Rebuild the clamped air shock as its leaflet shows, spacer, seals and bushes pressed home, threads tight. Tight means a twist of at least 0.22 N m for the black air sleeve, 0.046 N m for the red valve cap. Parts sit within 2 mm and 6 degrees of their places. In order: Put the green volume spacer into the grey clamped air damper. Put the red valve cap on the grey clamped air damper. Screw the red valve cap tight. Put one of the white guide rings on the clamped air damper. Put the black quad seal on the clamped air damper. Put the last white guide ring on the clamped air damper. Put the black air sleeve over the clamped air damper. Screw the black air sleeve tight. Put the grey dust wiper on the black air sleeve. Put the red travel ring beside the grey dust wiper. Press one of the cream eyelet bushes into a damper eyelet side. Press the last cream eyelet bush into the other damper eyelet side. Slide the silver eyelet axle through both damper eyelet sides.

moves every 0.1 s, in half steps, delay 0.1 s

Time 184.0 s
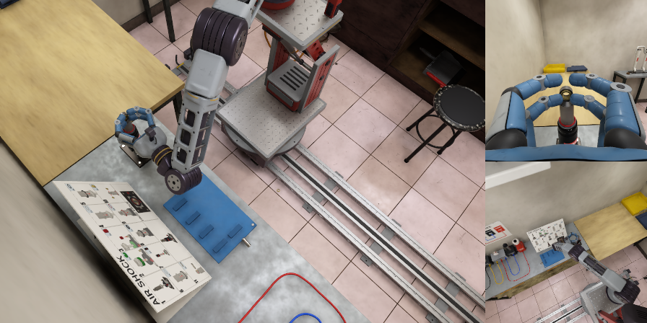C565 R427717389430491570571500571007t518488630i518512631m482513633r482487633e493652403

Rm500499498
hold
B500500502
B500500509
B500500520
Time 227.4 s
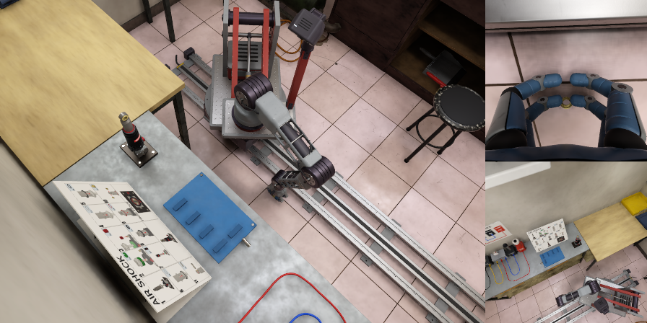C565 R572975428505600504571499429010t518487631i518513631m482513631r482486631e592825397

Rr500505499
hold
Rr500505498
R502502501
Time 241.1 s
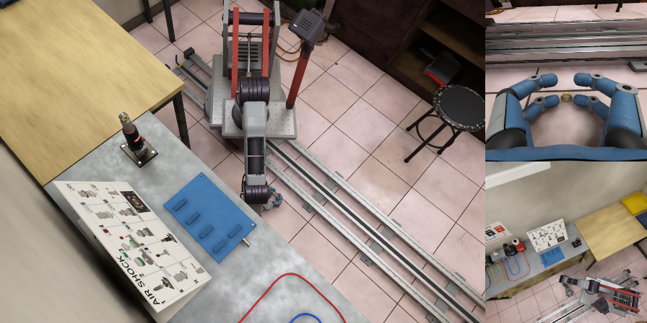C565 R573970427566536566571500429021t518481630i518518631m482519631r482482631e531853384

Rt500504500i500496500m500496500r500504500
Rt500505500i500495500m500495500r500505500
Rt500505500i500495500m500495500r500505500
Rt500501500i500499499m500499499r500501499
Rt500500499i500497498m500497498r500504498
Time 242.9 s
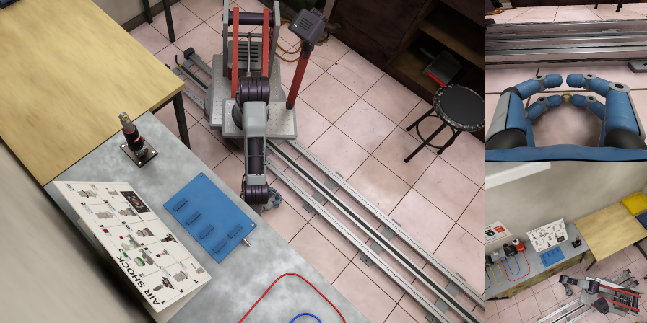C565 R573969427566536566571500429004t518488629i518508627m482515630r482485631e531852384

R504472506497500501500
R508462513494498504500
R511452518494498506500
R512446521494500506500
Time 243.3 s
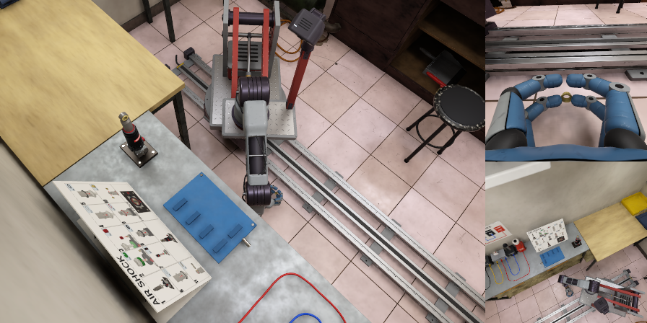C565 R574963429565539566571500430004t518488629i518508627m482515630r482485631e532846380

R511452518494500506500
R508464513
R504480506499500502500
hold
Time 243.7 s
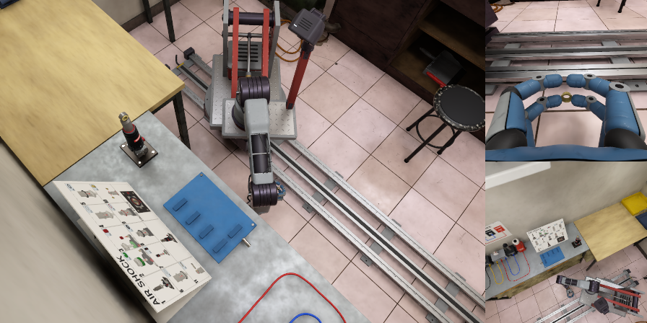C565 R575954432563544564571500430004t518488629i518508627m482515630r482485631e537834376

hold
R500500500
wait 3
R500496500
R501490498e501490496
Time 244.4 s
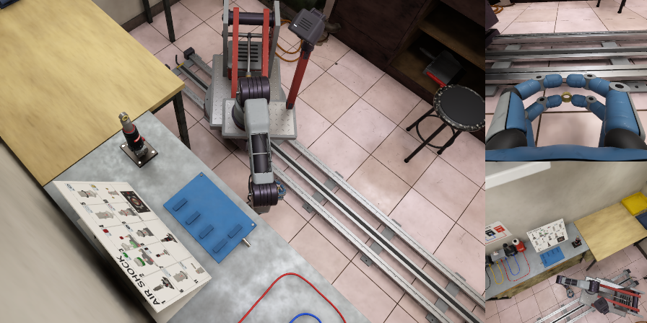C565 R576954433563544564571500430004t518488629i518508627m482515630r482485631e537833376

R501484498e503482492
R501476498
R500472500e501472490
R499464502e502466488
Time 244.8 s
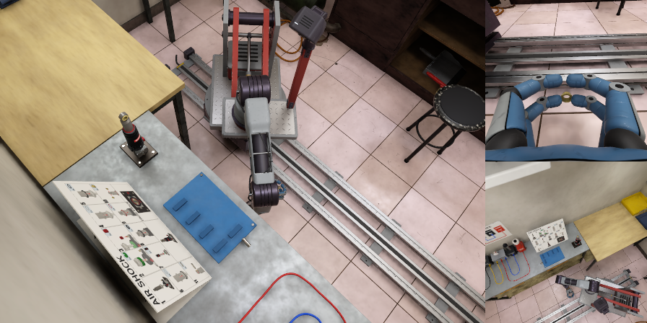C565 R576949432563544564571500430004t518488629i518508627m482515630r482485631e537829374

R501456498e503456484
R501452498e505452485
R500448500e505450485
R500446500e503448486
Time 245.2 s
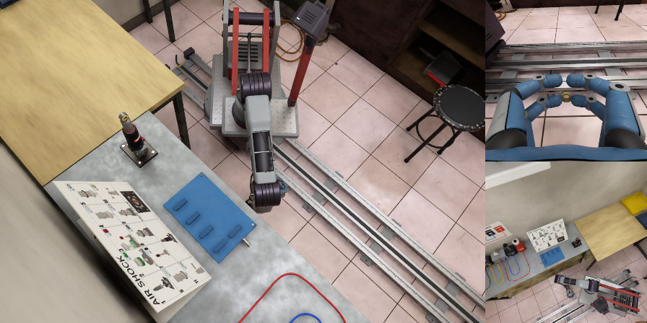C565 R576940432563544564571500430004t518488629i518508627m482515630r482485631e538822372

R499450502e502452488
R499452502e501454490
R499452502e503454491
R500454500e503454492
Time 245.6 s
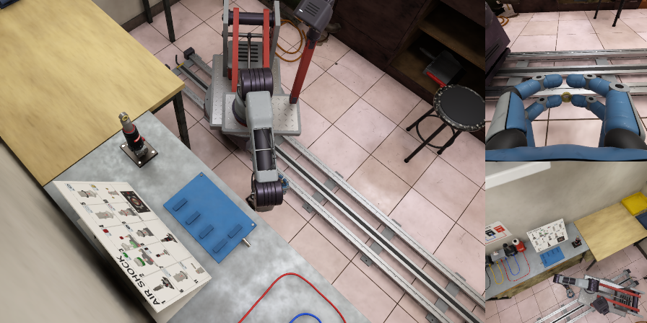C565 R576930432563544564571500430004t518488629i518508627m482515630r482485631e538811369

R500456500e503456492
R500458500e502460494
R500456500e502458494
R500458500e502458494
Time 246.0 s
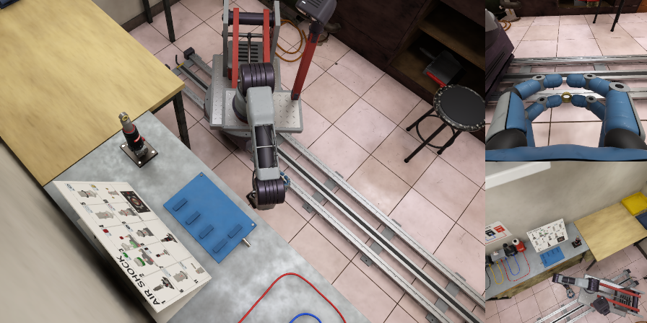C565 R576920432563544564571500430004t518488629i518508627m482515630r482485631e539802367

R500464500e501462496
R500464500e501464498
R500460500e501460498
R499458502e501458498
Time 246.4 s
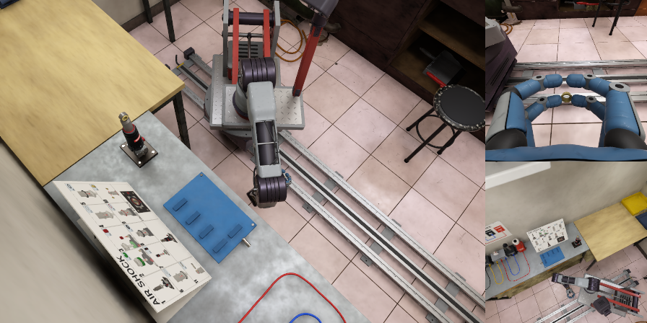C565 R576912432563544564571500430004t518488629i518508627m482515630r482485631e539794367

R499460502e503458499
R499460502e502460501
R500456500e502456501
R500454500e502454501
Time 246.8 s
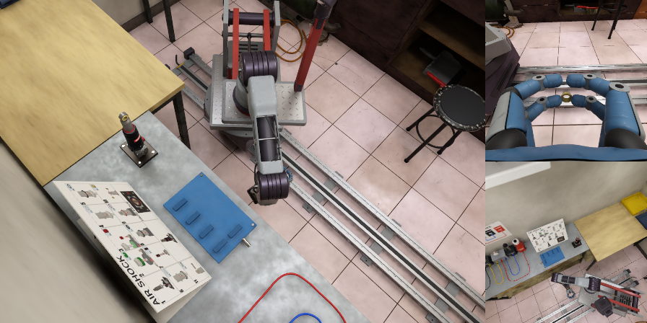C565 R576903433563544564571500430004t518488629i518508627m482515630r482485631e539786366

R500458500e501456503
R499456502e501456503
R499456502e501456503
R500458500e501456503
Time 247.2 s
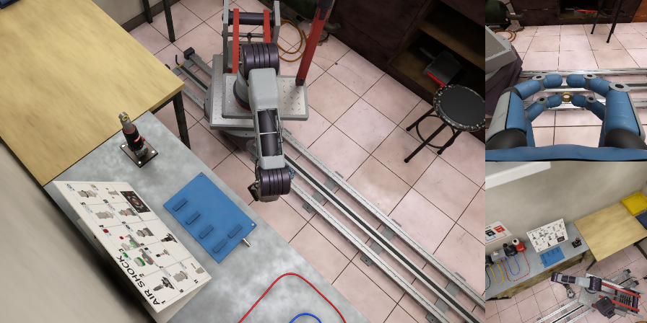C565 R576893433563544564571500430004t518488629i518508627m482515630r482485631e539774367

R500460500e501458504
R500458500e501456504
R499460502e500456506
R500454500e500452506
